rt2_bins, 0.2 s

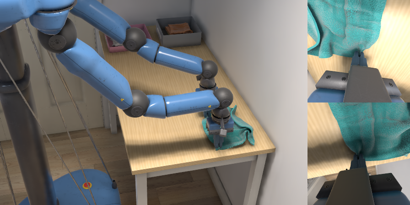R 625 -224 19, 2 0 -100, 100 -4 2, 4. L 641 -28 18, 4 0 -100, -99 10 -4, 4. Base. Camera 149 -1323 1093, 16 79 -60, 98 -20 0

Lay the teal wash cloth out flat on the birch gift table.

0 126 129 141 128 121 126 246 125 130 142 127 124 132 248 128 128 128
